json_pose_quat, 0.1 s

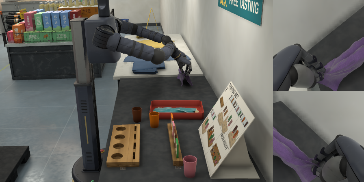R 562 160 103, 1 2 -100, 98 20 2, 0, tips 15 37 124, 21 51 126, 4 47 117, -12 52 122, -28 54 109. L 545 345 102, 1 -2 -100, -100 2 -1, 0, tips 13 -43 124, 22 -53 126, 5 -54 115, -12 -58 122, -28 -60 109. Base. Camera 379 -2024 785, -7 94 -35, 100 6 -4
{"right": {"position": [0.562, 0.160, 0.103], "rotation": [0.000, -0.633, -0.774, -0.011], "gripper": 0.000, "thumb": [0.015, 0.037, 0.124], "index": [0.021, 0.051, 0.126], "middle": [0.004, 0.047, 0.117], "ring": [-0.012, 0.052, 0.122], "little": [-0.028, 0.054, 0.109]}, "left": {"position": [0.545, 0.345, 0.102], "rotation": [0.005, 0.701, -0.713, 0.010], "gripper": 0.000, "thumb": [0.013, -0.043, 0.124], "index": [0.022, -0.053, 0.126], "middle": [0.005, -0.054, 0.115], "ring": [-0.012, -0.058, 0.122], "little": [-0.028, -0.060, 0.109]}, "base": [0.000, 0.000, 0.000]}

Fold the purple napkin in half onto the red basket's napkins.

{"right": {"position": [0.560, 0.157, 0.116], "rotation": [0.000, -0.635, -0.773, -0.009], "thumb": [0.017, 0.052, 0.118], "index": [0.020, 0.039, 0.121], "middle": [0.005, 0.043, 0.115], "ring": [-0.012, 0.053, 0.122]}, "left": {"position": [0.544, 0.343, 0.116], "rotation": [0.005, 0.695, -0.719, 0.010], "thumb": [0.017, -0.060, 0.117], "index": [0.020, -0.041, 0.122], "middle": [0.005, -0.048, 0.112], "little": [-0.028, -0.061, 0.109]}}
